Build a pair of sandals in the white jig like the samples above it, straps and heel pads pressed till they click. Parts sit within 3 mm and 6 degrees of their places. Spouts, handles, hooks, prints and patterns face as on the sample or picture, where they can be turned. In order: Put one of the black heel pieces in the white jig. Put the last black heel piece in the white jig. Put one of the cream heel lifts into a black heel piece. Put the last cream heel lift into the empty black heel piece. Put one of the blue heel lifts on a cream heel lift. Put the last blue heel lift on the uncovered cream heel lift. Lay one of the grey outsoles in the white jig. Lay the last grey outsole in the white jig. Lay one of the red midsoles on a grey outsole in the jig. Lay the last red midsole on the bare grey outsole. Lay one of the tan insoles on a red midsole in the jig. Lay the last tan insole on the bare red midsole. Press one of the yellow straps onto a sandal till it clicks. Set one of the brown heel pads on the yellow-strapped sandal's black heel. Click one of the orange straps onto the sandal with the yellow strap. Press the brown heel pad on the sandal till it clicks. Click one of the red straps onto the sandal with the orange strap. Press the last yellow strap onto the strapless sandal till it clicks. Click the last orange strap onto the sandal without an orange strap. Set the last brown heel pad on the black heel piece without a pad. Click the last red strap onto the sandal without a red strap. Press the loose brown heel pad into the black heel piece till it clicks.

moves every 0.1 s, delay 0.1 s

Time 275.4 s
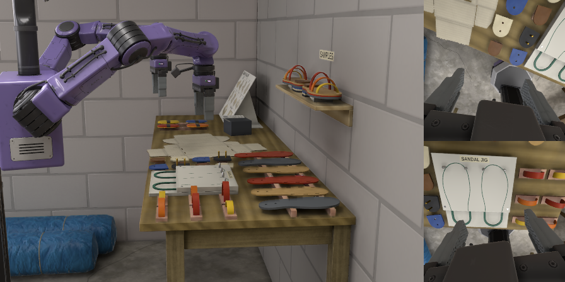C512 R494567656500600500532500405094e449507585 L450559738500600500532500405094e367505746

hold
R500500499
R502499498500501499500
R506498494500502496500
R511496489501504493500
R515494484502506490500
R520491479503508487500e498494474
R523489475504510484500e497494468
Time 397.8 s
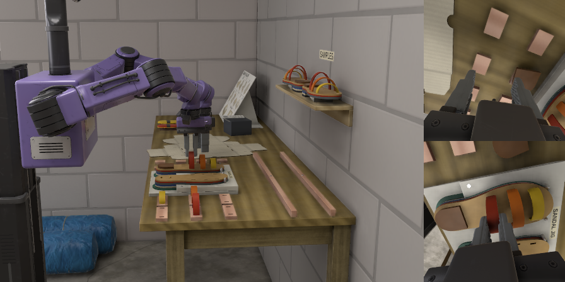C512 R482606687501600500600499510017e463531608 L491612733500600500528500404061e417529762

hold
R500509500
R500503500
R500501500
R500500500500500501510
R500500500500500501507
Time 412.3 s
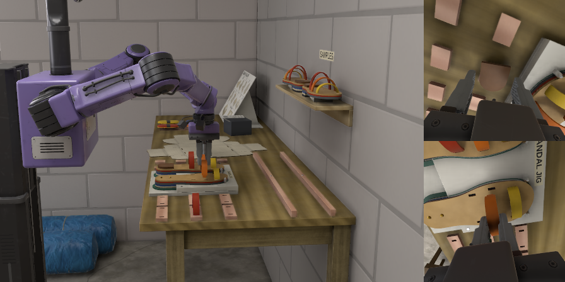C512 R494605654500600499600500510017e469525578 L493618716500600500527500404061e428526754

hold
hold
R501503500 L500506501
R501506500 L500512501
R501508500 L500515501
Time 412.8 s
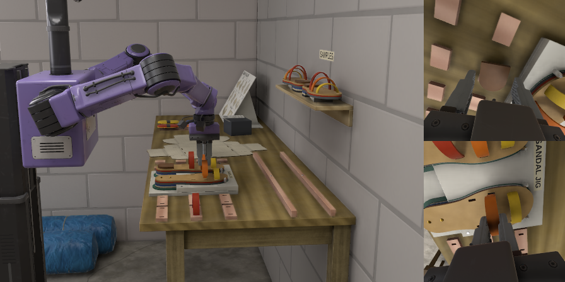C512 R495605655500600500600500510017e469526579 L493618716500600500527500404061e428526754

R500509500 L500513500
R500508499 L500509500
R500507499 L500505500
hold
hold
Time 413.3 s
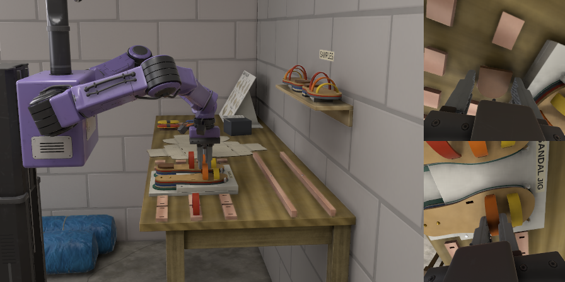C512 R495608655500600500600500510017e469527579 L493623716500600500527500404061e430528754

hold
L501501500500500500476
hold
hold
L500500500
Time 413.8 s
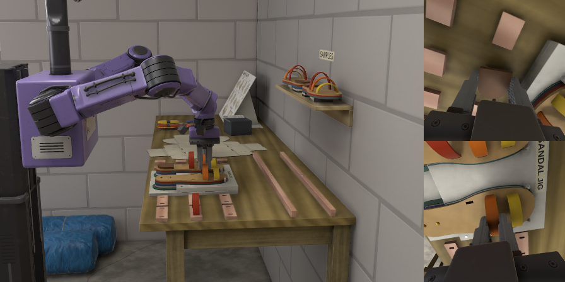C512 R495608655501600500600499510017e469527579 L493623716500600500527500404049e430528754

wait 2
L500494500e497501502
R500504500 L500488500
R500511500 L501488500
R500518500
R500519500
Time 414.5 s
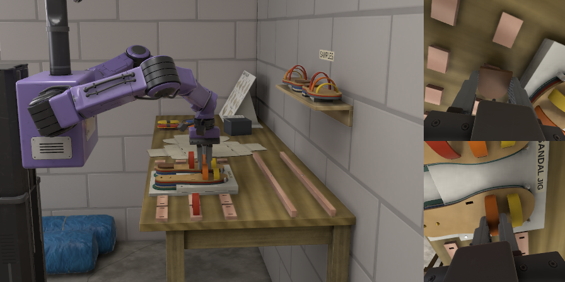C512 R495609655501600500600499510017e469527580 L493620716500600500527500404050e428527754

hold
hold
hold
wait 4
L505503502
hold
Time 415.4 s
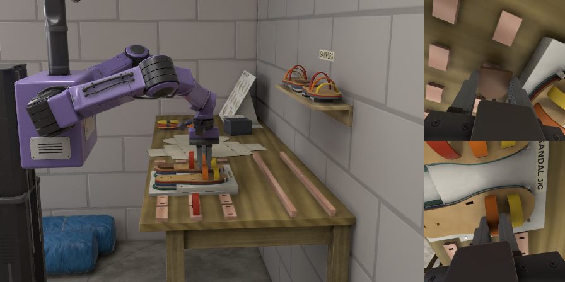C512 R495609655502600500600498510017e469527580 L492619716500600500527500404050e428527754

L505503502
hold
hold
R500517499
R500510500
R500503500
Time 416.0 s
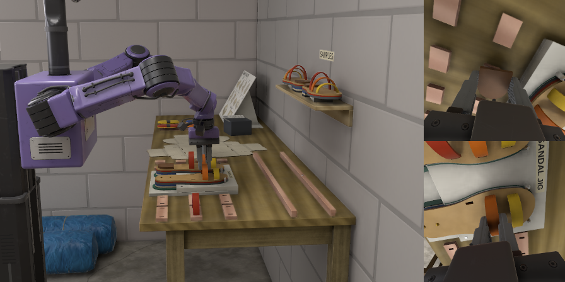C512 R495609655502600500600498510017e469527580 L493619716500600500527500404050e429527754

R500501500
R500501500500500502510
R500500500500500502507 L501500500
R500498500
R500491499
